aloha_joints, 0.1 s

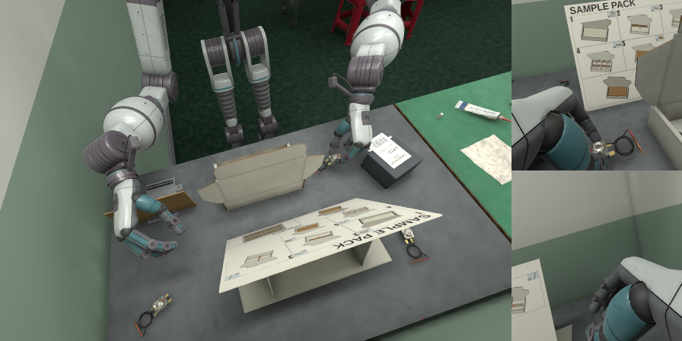R joints 12 13 15 107 39 -52 29, 696 -326 965, 49 60 -63, 85 -50 18, 16, tips 21 39 153, 30 76 154, 6 76 154. L joints 16 49 -34 117 29 -52 60, 556 182 858, 3 -41 -91, -100 -9 0, 7, tips 22 -39 153, 23 -78 154, 9 -55 79. Torso joints 566. Base. Camera 888 -137 1489, -50 8 -86, 28 96 -8
[0.282, 0.855, -0.586, 2.049, 0.507, -0.910, 1.055, 0.06, 0.022, -0.039, 0.153, 0.023, -0.078, 0.154, 0.009, -0.055, 0.079, 0.209, 0.230, 0.256, 1.865, 0.676, -0.910, 0.509, 0.13, 0.021, 0.039, 0.153, 0.030, 0.076, 0.154, 0.006, 0.076, 0.154, 0.566, 0.000, 0.000, 0.000]

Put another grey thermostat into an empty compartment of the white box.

[0.315, 0.846, -0.585, 2.132, 0.486, -0.996, 1.064, 0.00, 0.023, -0.049, 0.150, 0.025, -0.068, 0.151, 0.009, -0.056, 0.079, 0.208, 0.231, 0.256, 1.864, 0.677, -0.910, 0.508, 0.14, 0.021, 0.039, 0.153, 0.030, 0.076, 0.154, 0.006, 0.076, 0.154, 0.566, 0.000, 0.000, 0.000]
